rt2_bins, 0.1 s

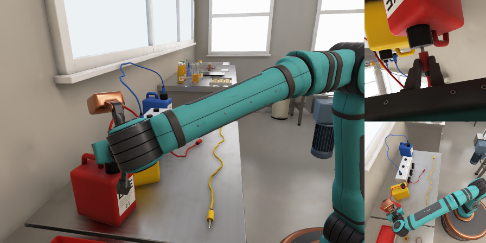R 654 482 215, 81 -41 -42, 45 89 0, 16. Camera 180 866 497, 52 -79 -34, -84 -54 -2

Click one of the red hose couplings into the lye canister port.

0 128 128 125 128 128 128 255
